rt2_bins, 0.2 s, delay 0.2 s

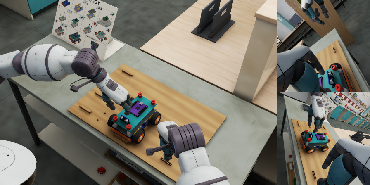R 638 -250 988, 0 0 -100, 70 71 0, 15, tips 21 33 153, 23 83 155, 9 54 93. L 717 27 935, 17 1 -99, -20 98 -2, 25, tips 21 -26 153, 22 -90 155, 9 -54 92. Base. Camera 111 -545 1905, 54 42 -72, 61 -79 0

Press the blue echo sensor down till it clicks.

0 128 128 128 128 128 128 222 128 128 128 128 128 128 128 128 128 128 129 123 128 132 128 214 128 126 129 128 130 128 128 128 128 128 128 128
